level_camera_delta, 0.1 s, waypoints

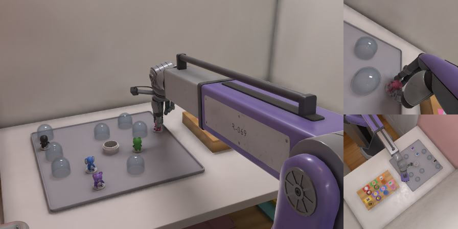R -42 564 1116, 0 100 0, -6 0 100, 15, tips 15 30 123, 24 62 123, 6 58 123, -8 32 78, -18 32 70. Base. Camera 605, 0 43 90, 100 0 0

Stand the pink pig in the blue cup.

R518464508500500500485t501507498i499497499m499496498r500498494l501499494 B500500501
